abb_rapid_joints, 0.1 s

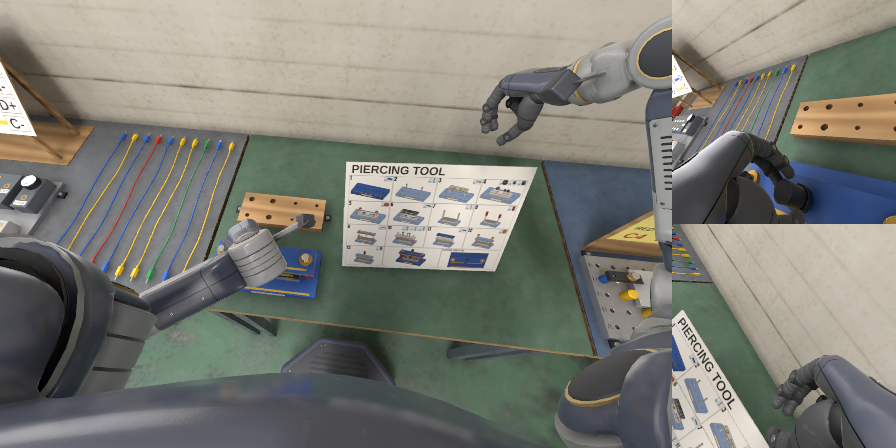R joints 51 66 -52 100 66 -91 2, 513 -219 394, 0 0 -100, 87 50 0, 17, tips 15 31 125, 23 63 125, 6 63 125, -10 40 66, -21 39 60. L joints 87 35 -133 124 -12 -103 94, 327 215 156, 0 0 -100, -70 -71 0, 32, tips 15 -23 124, 24 -70 125, 6 -70 126, -10 -40 66, -21 -40 59. Torso joints 782. Base. Head 8 62. Camera 97 9 764, 46 7 -88, 14 -99 0
T_ROB_R: MoveAbsJ [51.1,66.1,-52.4,100.2,65.9,-91.4,2.4], vmax, fine, tool0;
T_ROB_R: g_MoveTo 17.0;
T_ROB_R: Set_thumb [15.1,31.0,124.6];
T_ROB_R: Set_index [23.5,62.9,125.5];
T_ROB_R: Set_middle [6.4,63.1,124.9];
T_ROB_R: Set_ring [-9.8,40.4,65.9];
T_ROB_R: Set_little [-21.2,38.9,59.6];
T_ROB_L: MoveAbsJ [87.0,35.0,-133.5,124.4,-12.4,-102.7,94.2], vmax, fine, tool0;
T_ROB_L: g_MoveTo 31.9;
T_ROB_L: Set_thumb [15.3,-23.4,124.3];
T_ROB_L: Set_index [24.0,-70.2,125.2];
T_ROB_L: Set_middle [6.0,-70.3,125.5];
T_ROB_L: Set_ring [-9.7,-40.4,65.7];
T_ROB_L: Set_little [-21.2,-39.5,58.7];
Set_torso [782.3];
Set_base [0.0,0.0,0.0];
Set_head [8.0,61.9];

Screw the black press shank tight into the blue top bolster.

T_ROB_R: MoveAbsJ [51.1,66.1,-52.4,100.1,65.9,-91.4,2.4], vmax, fine, tool0;
T_ROB_R: g_MoveTo 17.1;
T_ROB_R: Set_thumb [15.2,31.1,124.8];
T_ROB_R: Set_index [23.6,62.3,125.6];
T_ROB_R: Set_middle [6.4,63.3,125.0];
T_ROB_R: Set_ring [-10.2,40.4,65.8];
T_ROB_R: Set_little [-21.0,38.8,60.0];
T_ROB_L: MoveAbsJ [86.9,35.2,-133.3,124.5,-12.3,-102.4,93.8], vmax, fine, tool0;
T_ROB_L: g_MoveTo 24.1;
T_ROB_L: Set_thumb [15.3,-27.9,124.3];
T_ROB_L: Set_index [24.0,-66.2,125.2];
T_ROB_L: Set_middle [6.0,-65.3,125.5];
T_ROB_L: Set_ring [-9.8,-40.4,65.7];
T_ROB_L: Set_little [-21.3,-38.6,59.6];
